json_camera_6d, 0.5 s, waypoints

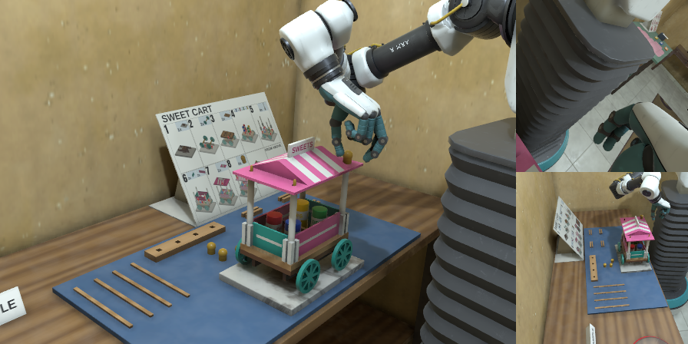R 176 -38 1014, -4 94 34, 93 15 -32, 36, tips 15 21 124, 24 72 125, 6 72 125, -10 40 66, -22 39 59. Base. Camera 617, 3 -94 -34
{"arm": {"position": [0.176, -0.038, 1.014], "rotation": [0.355, -0.306, 0.884, 0.934, 0.153, -0.322], "gripper": 0.036, "thumb": [0.015, 0.021, 0.124], "index": [0.024, 0.072, 0.125], "middle": [0.006, 0.072, 0.125], "ring": [-0.010, 0.040, 0.066], "little": [-0.022, 0.039, 0.059]}, "base": [0.000, 0.000, 0.000]}

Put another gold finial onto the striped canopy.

{"arm": {"position": [0.005, -0.052, 1.011], "rotation": [0.796, -0.182, 0.578, 0.605, 0.294, -0.740], "gripper": 0.036, "thumb": [0.015, 0.021, 0.124], "index": [0.024, 0.072, 0.125], "middle": [0.006, 0.072, 0.125], "ring": [-0.010, 0.040, 0.066], "little": [-0.021, 0.039, 0.060]}, "base": [0.000, 0.000, 0.000]}
